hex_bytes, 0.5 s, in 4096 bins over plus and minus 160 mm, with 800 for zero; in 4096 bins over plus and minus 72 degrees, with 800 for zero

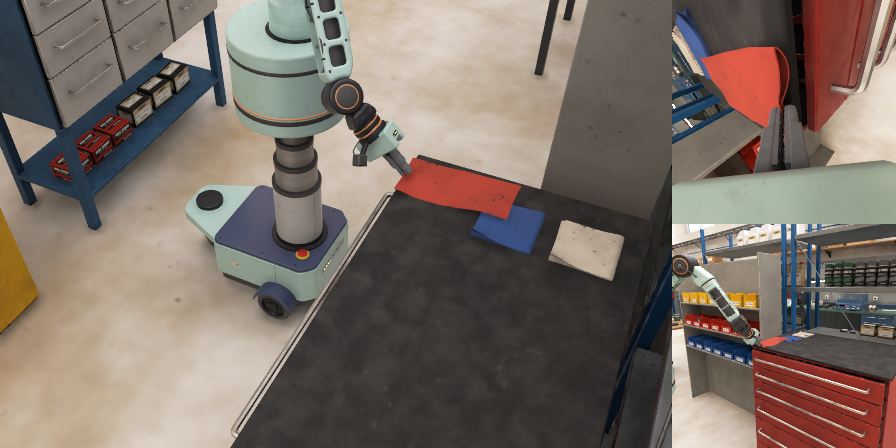R 152 1014 1184, 64 71 -27, -66 70 28, 2. Camera 2025, -1 70 72, 100 1 0

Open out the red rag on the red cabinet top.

802801807800800800FFF
